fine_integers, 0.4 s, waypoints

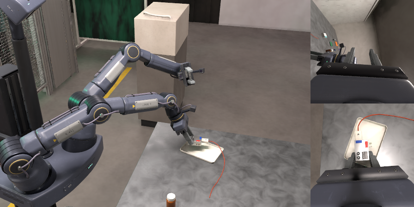R 538 350 53, 48 16 -86, 30 -95 0, 39. L 468 500 287, 51 -80 32, -33 16 93, 44. Camera 936 -812 951, -39 77 -50, 90 45 0
53760,34978,5314,-29178,-4486,-7934,3933,46794,49980,28728,12521,2421,6578,4448

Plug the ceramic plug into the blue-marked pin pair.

53765,34983,4383,-29170,-4573,-7950,0,46831,49979,28736,12500,2421,6587,4448
